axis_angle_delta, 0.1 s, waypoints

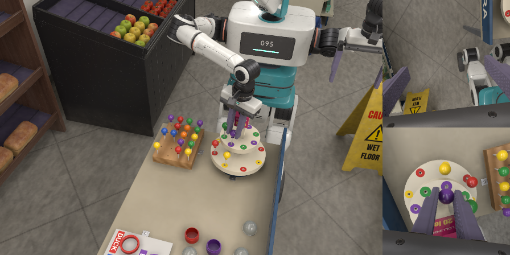R 493 -57 175, -1 -8 -100, -41 -91 7, 25. L 340 300 353, 0 0 -100, 0 -100 0, 128. Base. Camera 1386 25 1027, -71 -19 -68, -25 97 0

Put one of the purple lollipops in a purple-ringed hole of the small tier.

right position: 0.0 0.0 0.0; rotation: 0.90 -0.31 0.31 0.1; gripper: 3.1
base: 0.0 0.0 0.0
